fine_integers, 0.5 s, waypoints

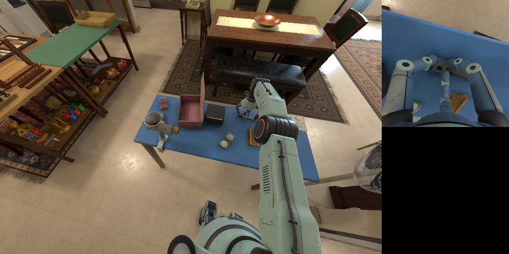R 675 130 797, 0 0 -100, -9 -100 0, 22, tips 0 -27 146, 8 7 145, -17 10 144. Base. Camera 35 238 1509, 47 22 -85, 41 -91 0
67508,13048,79675,31354,-1432,-58,2172,0,-2664,14561,784,666,14473,-1690,1004,14380,0,0,0

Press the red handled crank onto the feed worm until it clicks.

67444,13177,82645,31475,-421,522,693,0,-502,13555,-1375,-1233,12585,389,-160,13095,-1,9,1
